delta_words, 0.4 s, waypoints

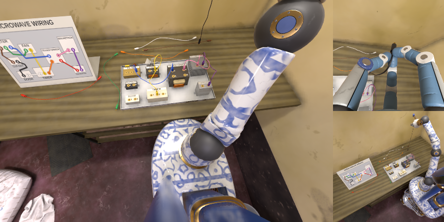R 203 108 673, 8 65 76, 97 12 -21, 3, tips 0 -2 147, 17 7 144, 2 9 147. Base. Head -7 66. Camera 1455, 0 91 41, 100 0 0

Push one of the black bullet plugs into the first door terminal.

R left 1 near 1 tipaway 0 close 1t500507496i497501499m504488494 B480574500
